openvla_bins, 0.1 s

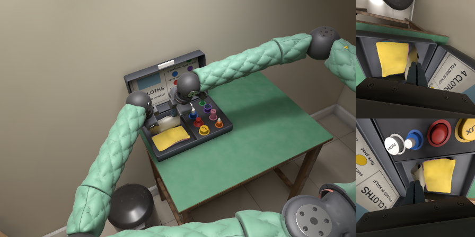R -16 -21 1196, -26 48 84, 42 84 -35, 2. L -104 15 1173, 15 32 94, -42 -84 35, 2. Camera 959, -9 -67 -73

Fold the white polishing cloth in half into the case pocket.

130 132 127 128 128 128 0 130 132 127 128 128 128 0
